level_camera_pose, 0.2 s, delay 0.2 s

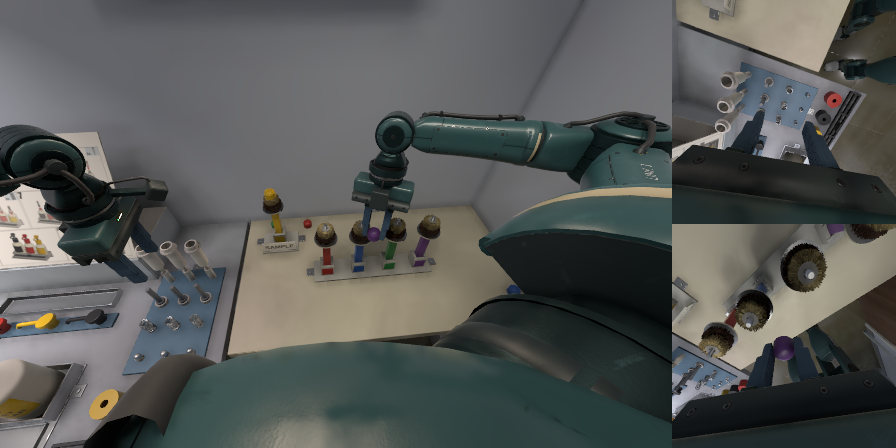R 84 404 353, -9 97 -23, 94 1 -33, 27. L -339 363 248, 0 100 0, 20 0 -98, 54. Base. Head -31 47. Camera 622, 0 73 68, 100 0 0
R521601338491597477594501467027 L415591312500600500520500402054 B500500500 E500500

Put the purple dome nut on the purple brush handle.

R541594347499597475600500496014
